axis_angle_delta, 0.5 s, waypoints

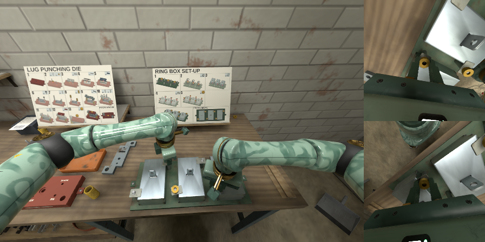R 321 -141 87, 0 0 -100, 39 92 0, 24. L 440 39 89, 1 0 -100, -96 -27 -1, 24. Base. Camera 139 -4 570, 75 -4 -65, -5 -100 0

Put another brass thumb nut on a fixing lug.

right position: 0.0 0.0 0.1; rotation: 0.04 0.07 1.00 0.3; gripper: 3.6
left position: -0.3 0.0 -0.1; rotation: 0.66 0.56 0.50 0.9; gripper: 3.6
base: 0.0 0.0 0.0
